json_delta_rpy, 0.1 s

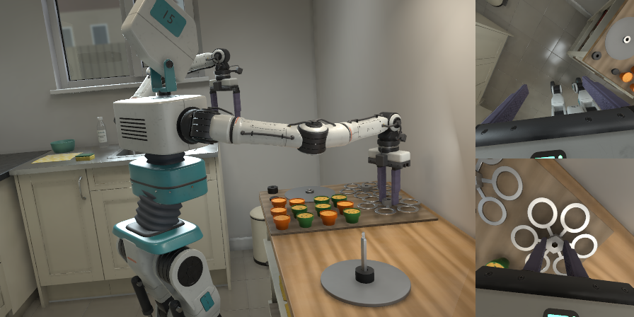R 520 -573 906, 0 0 -100, -19 -98 0, 38. L 429 103 1166, 0 0 -100, 0 -100 0, 128. Base. Camera -697 -1199 1373, 65 73 -22, 73 -68 -8

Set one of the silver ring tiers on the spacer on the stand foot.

{"right": {"position": {"x": -15.1, "y": -6.1, "z": 15.0}, "rotation": {"roll": 0.4, "pitch": -0.1, "yaw": -1.0}, "grip": 0.25}}
